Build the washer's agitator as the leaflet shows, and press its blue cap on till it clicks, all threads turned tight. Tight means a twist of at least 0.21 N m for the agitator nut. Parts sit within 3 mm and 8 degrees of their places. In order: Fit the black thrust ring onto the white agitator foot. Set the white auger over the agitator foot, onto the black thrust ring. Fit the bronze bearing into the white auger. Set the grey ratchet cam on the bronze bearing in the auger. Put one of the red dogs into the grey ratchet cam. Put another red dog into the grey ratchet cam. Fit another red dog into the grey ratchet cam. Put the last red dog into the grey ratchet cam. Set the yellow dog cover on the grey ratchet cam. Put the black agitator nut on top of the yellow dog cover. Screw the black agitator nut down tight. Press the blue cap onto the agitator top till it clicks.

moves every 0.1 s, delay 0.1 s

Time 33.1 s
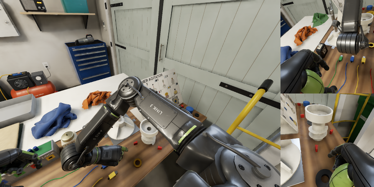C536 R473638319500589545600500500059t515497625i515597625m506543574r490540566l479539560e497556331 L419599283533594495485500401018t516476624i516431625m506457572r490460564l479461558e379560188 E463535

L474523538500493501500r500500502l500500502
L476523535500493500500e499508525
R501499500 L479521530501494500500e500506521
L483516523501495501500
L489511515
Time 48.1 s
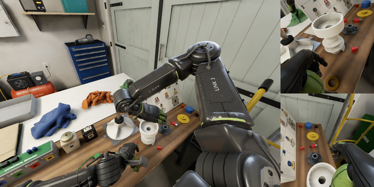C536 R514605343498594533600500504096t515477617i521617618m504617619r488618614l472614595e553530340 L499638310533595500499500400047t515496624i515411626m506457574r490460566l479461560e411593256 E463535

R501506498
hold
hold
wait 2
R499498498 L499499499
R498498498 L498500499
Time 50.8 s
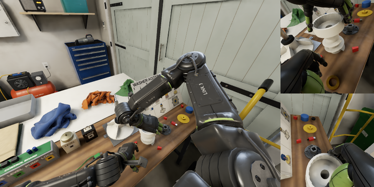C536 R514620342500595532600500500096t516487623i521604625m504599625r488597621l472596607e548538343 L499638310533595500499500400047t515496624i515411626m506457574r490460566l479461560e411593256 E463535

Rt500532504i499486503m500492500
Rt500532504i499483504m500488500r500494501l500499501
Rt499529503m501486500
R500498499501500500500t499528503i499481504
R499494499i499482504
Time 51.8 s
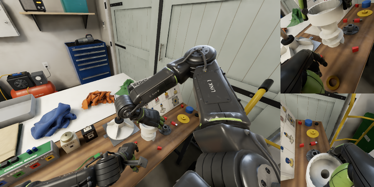C536 R514607342497594533600501509096t516491624i522603625m504599626r488597622l472596606e553533341 L499638310533595500499500400047t515496624i515411626m506457574r490460566l479461560e411593255 E463535

R500443499500483500500e527475483
R500443499500482500500e527471478
R500444499500481499500t501533504i498486503m501491500r501497500e527475478
R499443500501481499500e527483480
R498444501500481500500e525490483
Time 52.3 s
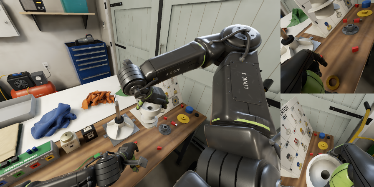C536 R514581342487595530593501538096t514489623i522601626m504598626r488596622l472596606e566519331 L499638310533595500499500400047t515496624i515411626m506457574r490460566l479461560e411593255 E463535

R495445502500481500500e521493485
R489447505500481500500e512493489
R483452508501482500500e503492492
R474461512501482500500e494491497
R465472515500481500500e486492501
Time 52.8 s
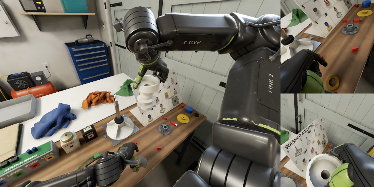C536 R507551346477594523572501569096t515489623i522602626m504598626r488596622l472596606e575514324 L499638310533595500499500400047t515496624i515411626m506457574r490460566l479461560e410593256 E463535

R457483519500481500500e480494505
R453491522501481500500e476497507
R452497523501481500500t502532504i497486503m501490500r500496500e474500509
R452500522501482500500e474502510
R457502519501484501500e476503510
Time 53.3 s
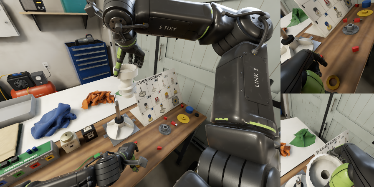C536 R484545357471595514544500590096t515489623i521602626m503598626r487596622l472596606e564511327 L499638310533595500499500400047t515496624i515411626m506457574r490460566l479461560e411593255 E463535

R463503516500486501500e480504508
R474503511500490501500
R484502506501494501500
R493501502
hold
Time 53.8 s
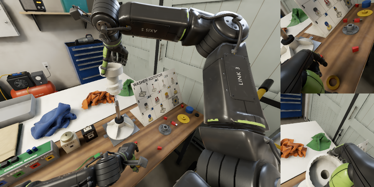C536 R469546364468594508526500597096t516489624i520602626m503598626r487595622l472596606e555512330 L499638310533595500499500400047t515496624i515411626m506457574r490460566l479461560e411593255 E463535

Rt499532504
hold
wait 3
R500498497
hold
hold
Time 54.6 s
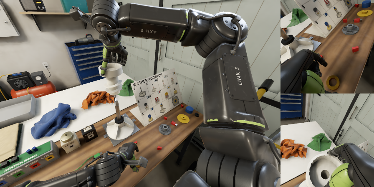C536 R469547364468594509526500597096t516489624i520602626m503598626r487596622l472596606e554512330 L499638310533595500499500400047t515496624i515411626m506457574r490460566l479461560e411593255 E463535

hold
R500500498
R500503499t498532504i498487503m502490500r501496501
R499510499
R499518499
R500524499
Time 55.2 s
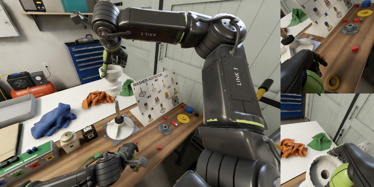C536 R469550364468594509526500597096t514490623i520602625m504598626r487596622l472596606e554513331 L499638310533595500499500400047t515496624i515411626m506457574r490460566l479461560e411593256 E463535

R500527499
R500528498
R499528498
R500531498e499509506
R500535498e498510506
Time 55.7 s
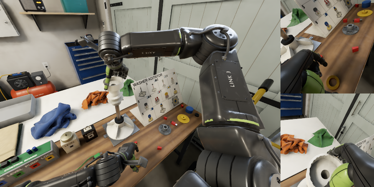C536 R469566364468594509526500597096t514490623i520602625m504599626r487596622l472596606e555519334 L499638310533595500499500400047t515496624i515411626m506457574r490460566l479461560e411593255 E463535

R500540498t501532504r501497500e497514508
R500545498e495517509
R500544498 L500499499
R500540498
R500531498
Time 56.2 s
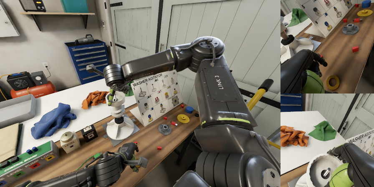C536 R469589364468594508526500597096t514490624i521602625m504599626r488596622l472596606e553526338 L499638310533595500499500400047t515496624i515411626m506457574r490460566l479461560e411593255 E463535

R500522498
R500511498
R500504498
R500501498
hold
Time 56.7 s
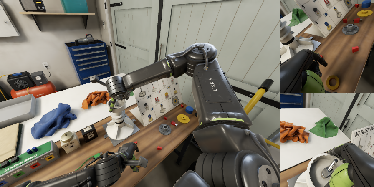C536 R469598364468594509526500597096t514490624i521602625m504599626r488596622l472596606e551531341 L499638310533595500499500400047t515496624i515411626m506457574r490460566l479461560e411593256 E463535

hold
Rt502531504i498487503r500496501 L500505500
L500512500
L499519499
L499522499499499500500
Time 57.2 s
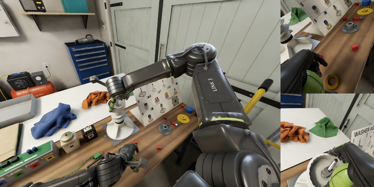C536 R469598364468594509526500597096t515490624i521602625m504599626r487596622l472596606e551531341 L499641310533595500499500400047t515496624i515411626m506457574r490460566l479461560e411594255 E463535

L499519499
L500512499
L500506499
Lt500499500
Rt499531504r501497500
hold
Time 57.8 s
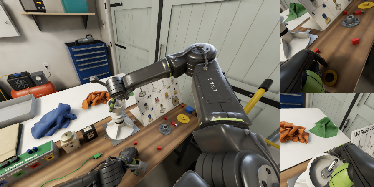C536 R469598364468594509526500597096t516490624i521602625m504599626r488596622l472596606e551531341 L499649310533594499500499400047t515496624i515411625m506457574r490460566l479461560e413599253 E463535

Rt499523504i498490502m501492500r501498500 L500501499t500498500
Rt500508502i499497501m500497500r500499500 L500495499t500491500i500507500m500500499r500500499l500500499e499495503
R500499498t500499500i500501500m500501500r500501500l500501500 L500488499t501483500i501515500m500500497r500500497l500500497e498491505
Rt500497498i500503499m500503500r500503500l500503499 L500480499t501480499i502519499l501500497
Rt500496497i500505498m500505500r500505500l500504498 L500478498t500506500i500494500m500500501r500500501l500500501
Rt502490494i500513493m500515495r500516496l500511493 L499484498l500500502
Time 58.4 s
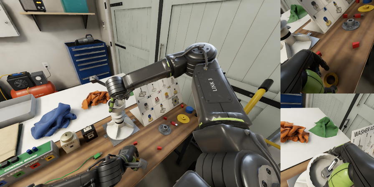C536 R469598364468594509526500597096t515486622i521604625m503601626r488598622l472597606e551531341 L499645310533594499500499400024t516481624i516426625m506457572r490460564l479461557e412596254 E463535

R500498498t496492495i500511494m500512495r500515495 L500492498
Rt503497499i500507496l500508495 Ll500500501
Rt500500501i500503498l500505496 L500499499
Rt504501501i500502498l500503498
Rt499500500i500503498
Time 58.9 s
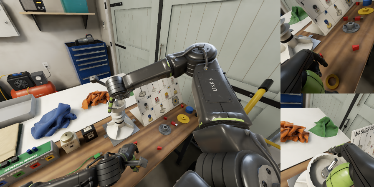C536 R469598364468594508526500597096t516479619i521611622m503614621r488615617l472610598e551531341 L499641310533595499500499400043t515493624i515413626m506457574r490460566l479461560e411594255 E463535

Rt498500499i501503497
hold
R500497498t499500500 L500500498t500494500i500504500
R501493498i500502499 L500504498
R504486497500501500500 L500509499t500495500i500504500
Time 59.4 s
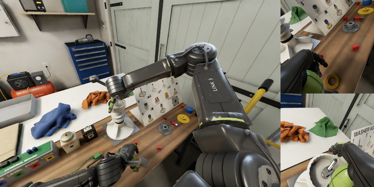C536 R469597364468594508526500597096t515480618i521613619m503614621r488615617l472611597e551531341 L499641310533595499500499400040t515491624i515415626m506457574r490460566l479461560e412594255 E463535

R508477496500502500500 L500514499t500496500i500504500
R515471495500504500500 L500515499i500504500
R525470493500507500500 L500512499t500497500i500505500
R533474492500509499500 L500508499t500497500i500505500
R539485492500511499500 L500503499t500496500i500505500
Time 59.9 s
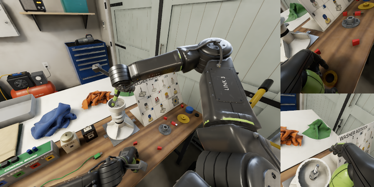C536 R478585362468594511534500594096t515480619i521614620m503614621r488615617l472611597e558527338 L499648310533595499500499400031t515485624i515422626m506457574r490460566l479461560e413598253 E463535

R543498493500512499500 Lt500496500i500506500
R545511495500512499500e532511494 Lt500496500i500506500
R546519497500512499500e532516494 Lt500496500i500506500
R545523498500512499500e532521494 Lt500496500i500506500
R544525497500512500500e531524492 L500498498i500505499
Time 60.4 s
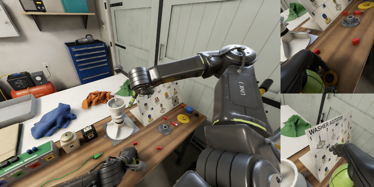C536 R499587360472595517551500586096t515480619i521614620m503614621r488615617l472611597e574531334 L499649310533595499500499400023t515481624i515429626m506457574r490460566l479461560e412598253 E463535

R543528497499512500500e531528491 L499492498t500490498i501511497m500500498r500500498l500500498
R542529497499511499500e530533490 L499483499500499500500t501485497i502515496m500500497r500500497l501500497
R540531498500512499500e527534489 L500471500500498500500t501488498i501510498m500500497
R538533498500512499500e524532487 L500461500500497500500t501493499i501506499m500500497r500500497l501499497
R535535498500512499500e521529487 L499451500500495500500t501492499m500500497r500500497e500476515
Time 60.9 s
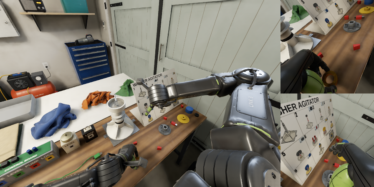C536 R522603360476595522569500573096t515480619i521614620m503614621r488615617l472611597e590547329 L498642310533595500502499400021t515480624i515431625m507456571r491460563l479461557e412596254 E463535

R532538498500512499500e516523488 L498445500500493500500t501491499i501509498m500500497l500500498e501472516
R529541498500512499500e511517491 L498443501500493500500t501489498i501511497m500500497r500500497l500500498e504471516
R524541498500511500500 L498443502500493501500t501487497i501513496m500500497l500500498e505471516
R518537498500509500500 L497443504500493501500t502485497i502514496m500500497r499499497l500499498e507469516
R512530498500506500500 L496444505500493500500t502483496i502515496m500500497l500499498e508467515
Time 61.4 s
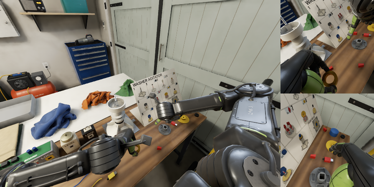C536 R539626360483595526584500555096t515480619i521614620m503614621r488615617l472611597e597558324 L497611312532595504514499401021t515480624i515431625m507456566r491460559l479460553e412582262 E463535

R507521499500504499500 L494446509500493500500m500499498e503457512
R504513499 L492450514500493500500i502516496m500499498r500499499l500499499e500443508
R501505498500501500500e500503500 L487455522500492500500m500499499e500448505
R500500498 L483463529500492500500e502461501
L480473536500493500500r500499499e502469499
